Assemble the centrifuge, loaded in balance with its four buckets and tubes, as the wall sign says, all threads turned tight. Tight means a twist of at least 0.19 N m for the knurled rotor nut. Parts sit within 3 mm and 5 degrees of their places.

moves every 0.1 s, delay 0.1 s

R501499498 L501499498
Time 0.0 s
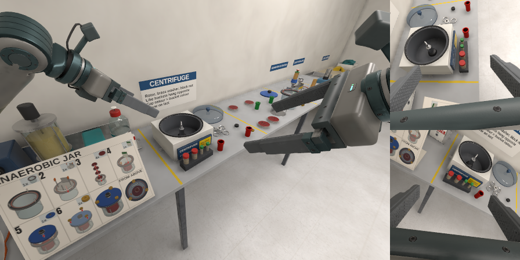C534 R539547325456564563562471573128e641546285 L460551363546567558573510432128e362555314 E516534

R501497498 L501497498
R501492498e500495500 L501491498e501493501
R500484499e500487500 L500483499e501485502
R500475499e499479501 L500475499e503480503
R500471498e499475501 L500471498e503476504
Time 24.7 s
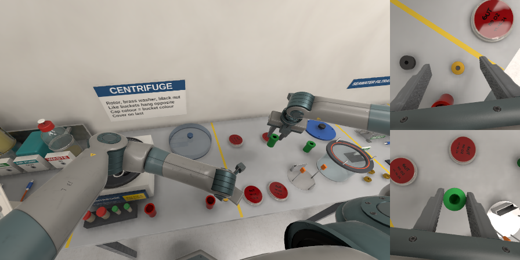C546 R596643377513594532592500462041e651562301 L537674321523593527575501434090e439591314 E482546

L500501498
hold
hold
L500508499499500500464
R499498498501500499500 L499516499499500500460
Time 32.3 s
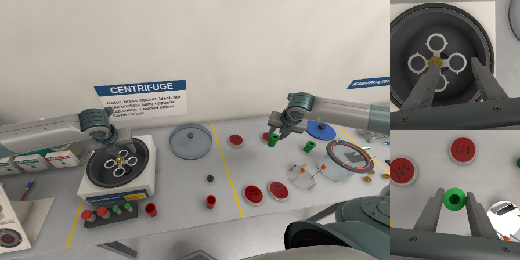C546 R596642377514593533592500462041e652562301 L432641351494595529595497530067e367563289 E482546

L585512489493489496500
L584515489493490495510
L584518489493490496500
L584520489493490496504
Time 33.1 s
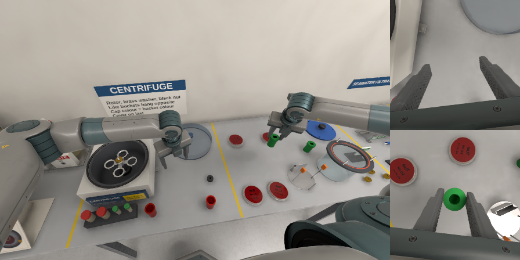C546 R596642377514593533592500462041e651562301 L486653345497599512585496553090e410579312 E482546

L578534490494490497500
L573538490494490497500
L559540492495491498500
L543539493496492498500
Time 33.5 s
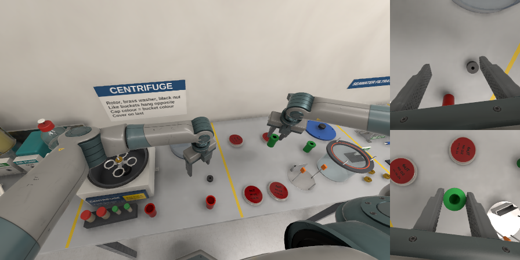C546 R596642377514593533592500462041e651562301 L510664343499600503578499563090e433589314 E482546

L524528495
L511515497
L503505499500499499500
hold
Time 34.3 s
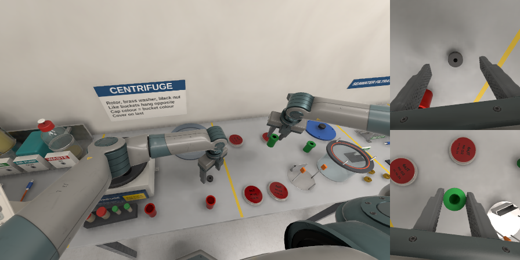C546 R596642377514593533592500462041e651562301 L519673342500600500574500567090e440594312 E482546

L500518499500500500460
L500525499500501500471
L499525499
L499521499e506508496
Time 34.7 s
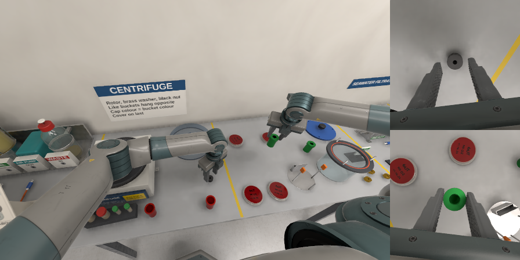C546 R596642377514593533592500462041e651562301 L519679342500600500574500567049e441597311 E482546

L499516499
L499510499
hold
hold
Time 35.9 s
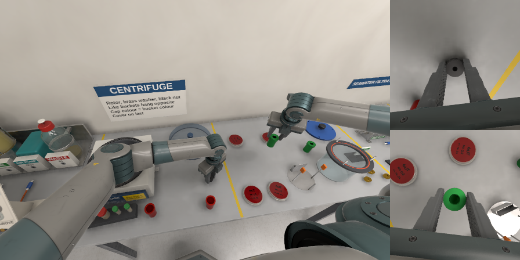C546 R596643377514593533592500462041e651562301 L519682342500600500570500571031e441598311 E482546

L483464500500464500500
L475465501500457500500
L470468501500454500500
L466472501500454500500
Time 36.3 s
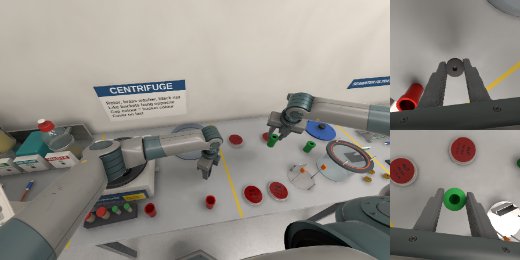C546 R596643377514593533592500462041e651562301 L512671343500600500534500594031e433596311 E482546

L464475501500453500500e469498497
L462477501500453500500
L461478502500453500500
L460479502499453500500
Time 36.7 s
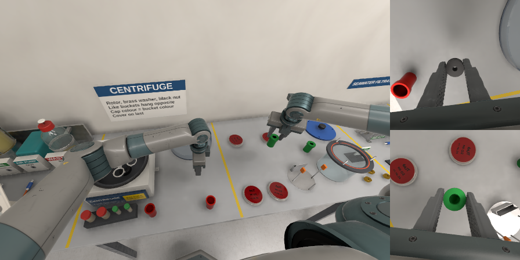C546 R596643377514593533592500462041e651562301 L501663344500600501483499599031e422596309 E482546

L460481502499453500500
L459482502499452500500
L459483502500452501500
L458484502500453501500
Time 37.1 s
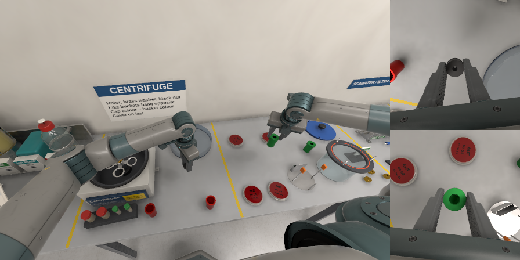C546 R596643377514593533592500462041e651562301 L488657345500600500435500576031e412598306 E482546

L458485502500453501500e470496491
L458486502500453500500e467489492
L457486502500453500500e469490492
L458486502500453500500e467487491
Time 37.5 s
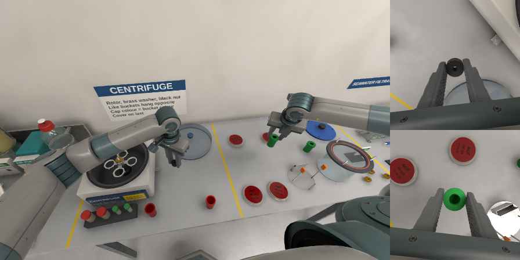C546 R596643377514593533592500462041e651562301 L475653346500600500406500533031e402596302 E482546

L458486502500452500500e468486491
L457486502500452500500e470488490
L457488501500453500500
L457488502500453500500e472491487
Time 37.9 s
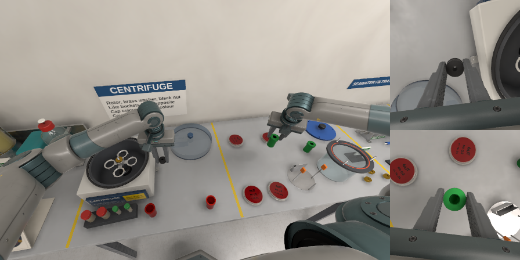C546 R596642377514593533592500462041e651562301 L461649347500600500402500481031e392593299 E482546

L457489502500453500500e471487487
L457489502500453500500e473488487
L457489501500453500500e475493485
L457490502500453500500
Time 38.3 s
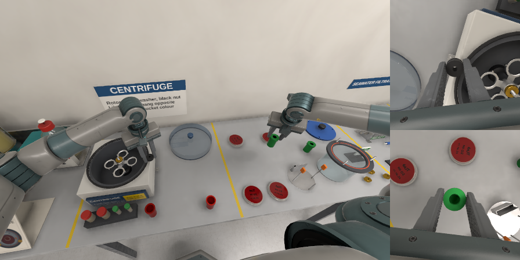C546 R596643377514593533592500462041e651562301 L448646348500600500425500434031e382589294 E482546

L456490502500453500500
L456491502500453500500e476489485
L456491502500452500500e476486486
L456492502500452500500e478488486
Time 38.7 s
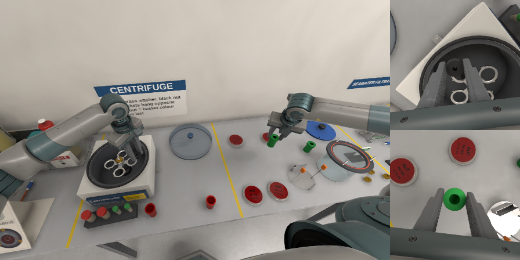C546 R596643377514593533592500462041e651562301 L434643349500600500468500405031e375587288 E482546

L456494502500453500500e481496484
L456494502500453500500e483499484
L458496502500454500500e486501485
L464503501500461501500e489504486
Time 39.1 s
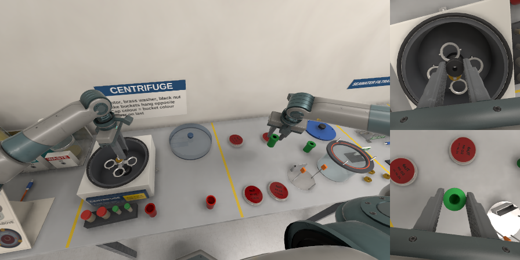C546 R596642377514593533592500462041e651562301 L420641350500600499520499402031e368586283 E482546

L474509501500471501500e494506490
L484510500500483501500
hold
L497502499501497500500
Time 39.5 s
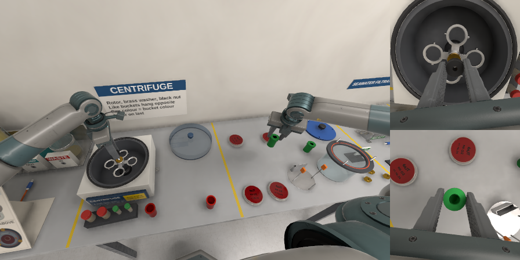C546 R596642377514593533592500462041e651562301 L414644350500600499544499410031e367588280 E482546

hold
hold
hold
hold
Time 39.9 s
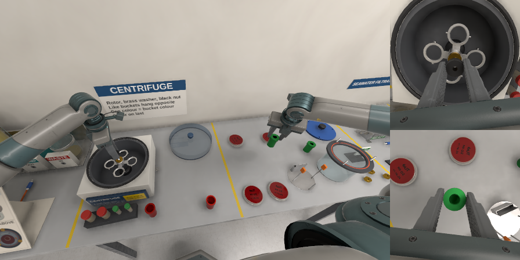C546 R596642377514593533592500462041e651562301 L413644350500600500545500411031e366588280 E482546

L499502499500493500500
R500498498 L499505499500486500500
R500498498500499501500 L499508499500484500500
L499509499500487500500
L500510498
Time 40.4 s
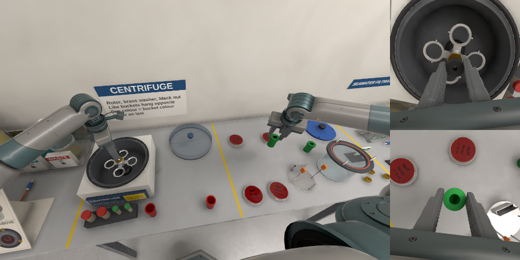C546 R596642377513594533593500462041e652562301 L413646350500600500556500417031e367590279 E482546

R500498499500500500500 L500510498
L500511498
L499510499
L499507499
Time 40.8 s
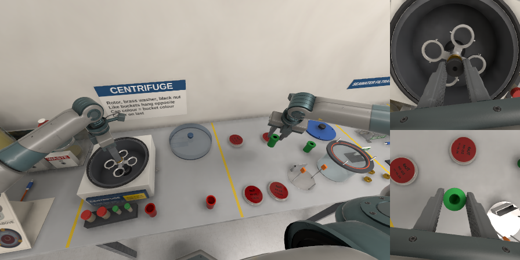C546 R597642377513594533593500462041e652562301 L413650350500600500560500420031e368592279 E482546

hold
R499499498
hold
hold
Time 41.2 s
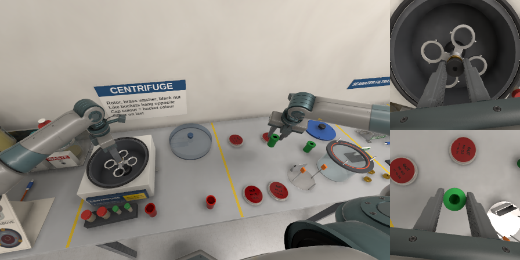C546 R596642377513594533593501462041e652562301 L413651350500600500560500420031e368592279 E482546

hold
L500502499500524500500
R499498499 L500502499500548500500e497489503
L499502499500568500500
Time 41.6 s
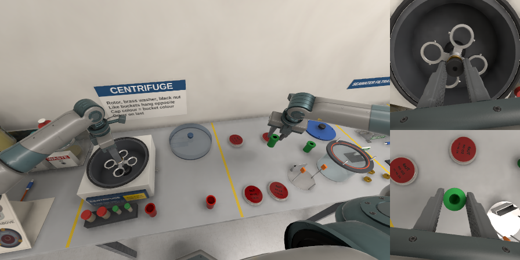C546 R596643377513594533593500462041e652562301 L413651351500600500543500410031e367591279 E482546

L499502499500575500500
L499502498500578500500
L499502498500579500500
L499502498500579500500e496485503
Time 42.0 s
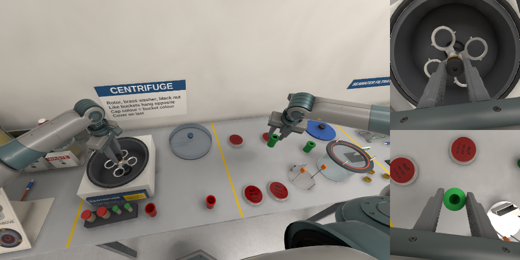C546 R596643377513594533593500462041e651562301 L413651351500600500462500408031e366586280 E482546

L499502498500579500500
L499502498500579500500
L499502498500580500500
L499502498500580500500
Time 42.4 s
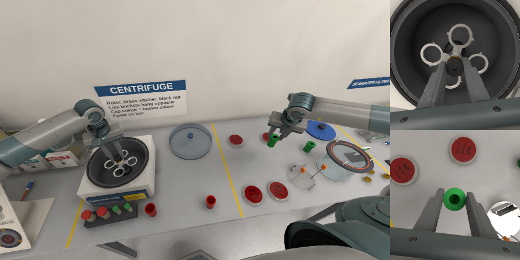C546 R596643377513594533593501462041e651562301 L413651351500600500405500470031e364582280 E482546

L499502498500580500500e499488504
L499502498500579500500
L499502498500579500500
L499502498500579500500
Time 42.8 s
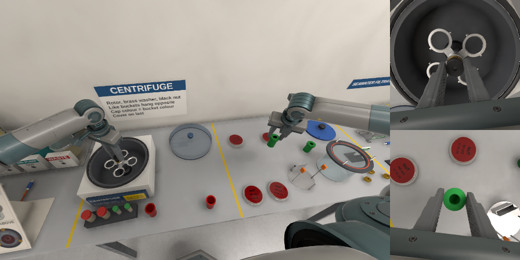C546 R596643377513594533593500462041e651562301 L413651351500600500416500554031e363578281 E482546

L499502498500579500500e500490504
L499502498500578500500
L499502498500577500500
L499502499500576500500
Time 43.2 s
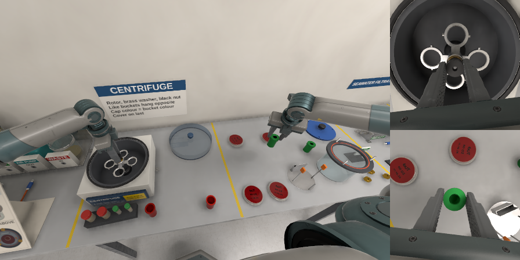C546 R596643377513594533593500462041e652562301 L413651350500600500486500599031e363575282 E482546

L499502499500576500500e501491504
L499502499500576500500
L499502499500576500500
L499502499501576500500
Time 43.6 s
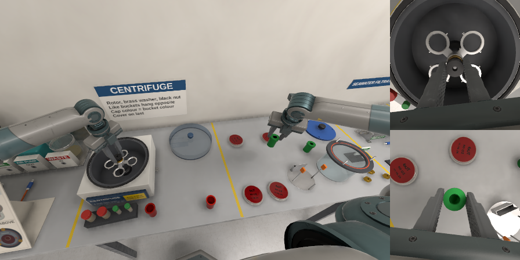C546 R596642377513594533593500462041e651562301 L413651351500600500564500577031e363572283 E482546

L499502499501576500500
L499502499500576500500e501493503
L499502499500575500500
L499502499500563500500
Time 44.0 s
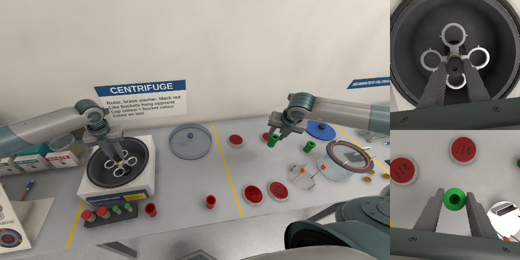C546 R596643377513594533593500462041e652562301 L413651351500600500600500505031e363570283 E482546

L499502499501541500500
hold
hold
L499502499500503500500
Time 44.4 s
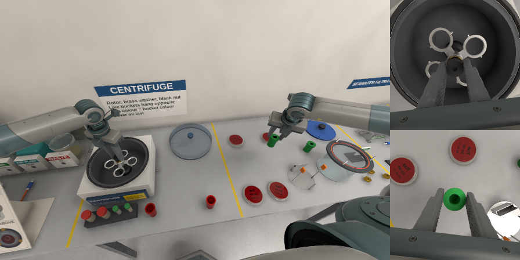C546 R596643377513594533593500462041e652562301 L413651350500600500596500470031e363569283 E482546

hold
hold
hold
L499502499500500500510
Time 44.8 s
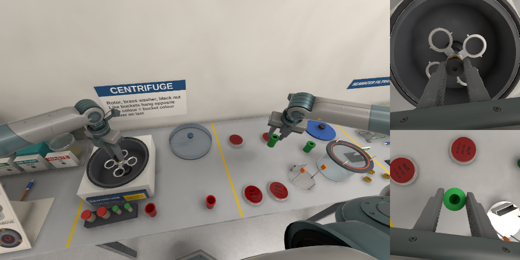C546 R596642377513594533593500462041e652562301 L413651350500600500595500469031e363569283 E482546

hold
L500500499500496500500
L500497498501477500500
L500496498501454500500e500500500
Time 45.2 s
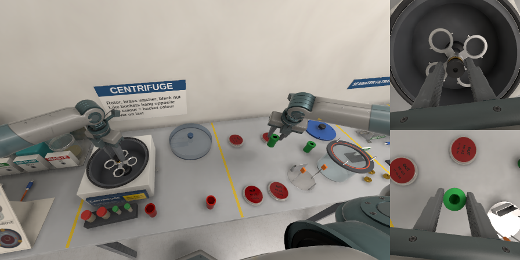C546 R596642377513594533593500462041e652562301 L413651350500600500597500476041e363569283 E482546

L499497498500437500500
L499497499500429500500
L499499499500426500500
L499499499500425500500
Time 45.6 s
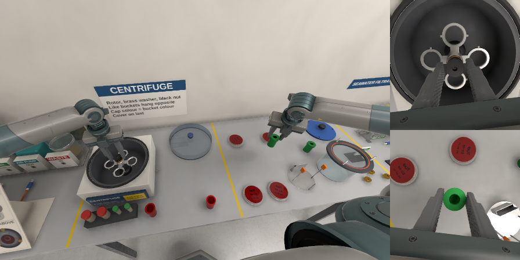C546 R596642377513594533593500462041e652562301 L413651350500600500588500547041e363570283 E482546

L499499498500424500500e501508499
L499499498500424500500
L499499498500424500500
L500499499500424500500
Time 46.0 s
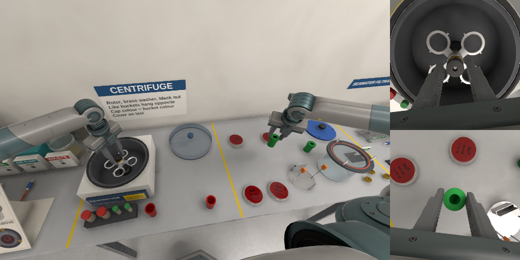C546 R596642377513594533593500462041e652562301 L413650350500600500524500597041e363573282 E482546

L500500499500424500500e503507501
L500500499500424500500
L499499499500425500500
L499499498500425500500
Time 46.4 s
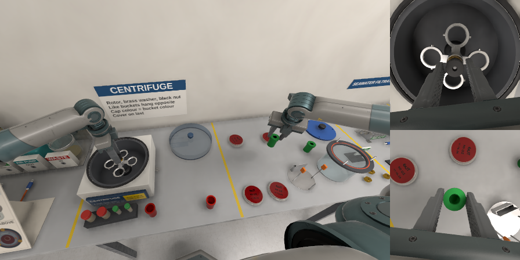C546 R596642377513594533593500462041e652562301 L413651350500600500444500583041e363576281 E482546

L499499498500425500500
L499500498500424500500
L500499499500424500500e504509501
L500500499500424500500
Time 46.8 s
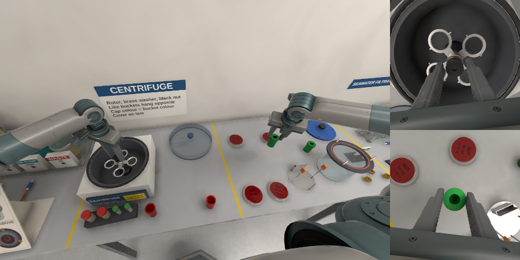C546 R596642377513594533593500462041e652562301 L413651350500600500401500513041e364580281 E482546

L500499499500424500500
L500500498500424500500
L499499498500424500500
L499499498500423500500e505512500
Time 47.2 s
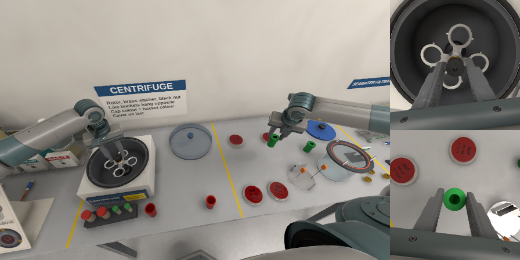C546 R596642377513594533593500462041e652562301 L413651350500600500424500435041e365583280 E482546

L499499499500426500460
L499500499500446500500
L499500499500469500500
hold
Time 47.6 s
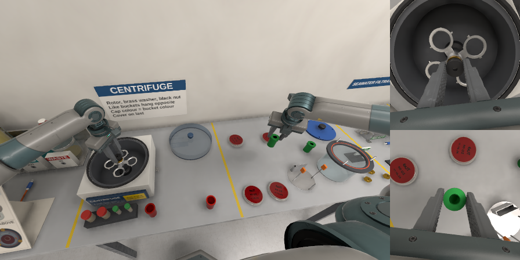C546 R596642377513594533593500462041e652562301 L413651350500600500480500402030e366587280 E482546

L499500499500500500500
L499500499500523500500
L499500499500546500500
L499500499500564500500e497487503
